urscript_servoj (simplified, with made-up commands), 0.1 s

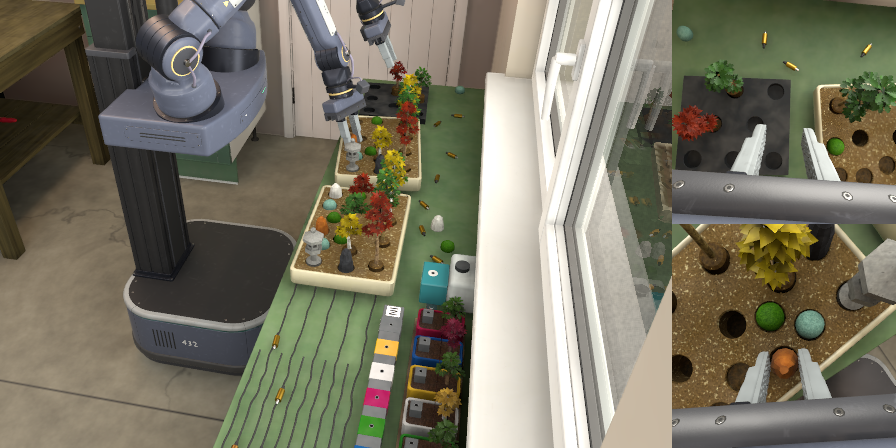R joints -53 72 -20 101 -40 22 111, 422 38 65, 29 -16 -94, -49 -87 0, 29. L joints -2 29 -21 118 -18 5 -1, 479 297 185, 43 0 -90, -1 -100 0, 37. Torso joints 494. Base. Camera 676 -1444 917, -16 78 -60, 98 20 1
right: servoj([-0.9305, 1.2622, -0.3456, 1.7561, -0.7056, 0.3795, 1.9421])
right: rq_move(188)
left: servoj([-0.0358, 0.5086, -0.3619, 2.0567, -0.3114, 0.0886, -0.0204])
left: rq_move(170)
set_torso([0.494])
set_base([0.000, 0.000, 0.0000])

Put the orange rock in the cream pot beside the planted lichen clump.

right: servoj([-0.9327, 1.2732, -0.3490, 1.7521, -0.7053, 0.3714, 1.9472])
right: rq_move(191)
